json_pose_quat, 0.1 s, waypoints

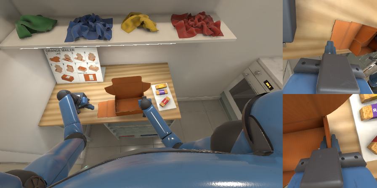R 527 -129 28, 57 -9 -82, -8 -100 5, 15. L 538 275 54, -2 -42 -91, -3 -91 42, 0. Base. Camera 96 -14 854, 52 -11 -85, -21 -98 0
{"right": {"position": [0.527, -0.129, 0.028], "rotation": [0.038, 0.953, -0.031, 0.300], "gripper": 0.015}, "left": {"position": [0.538, 0.275, 0.054], "rotation": [0.215, 0.976, -0.017, -0.005], "gripper": 0.000}, "base": [0.000, 0.000, 0.000]}

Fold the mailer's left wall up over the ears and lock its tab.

{"right": {"position": [0.527, -0.129, 0.025], "rotation": [0.045, 0.952, -0.031, 0.300], "gripper": 0.011}, "left": {"position": [0.539, 0.275, 0.053], "rotation": [0.215, 0.976, -0.017, -0.006]}}
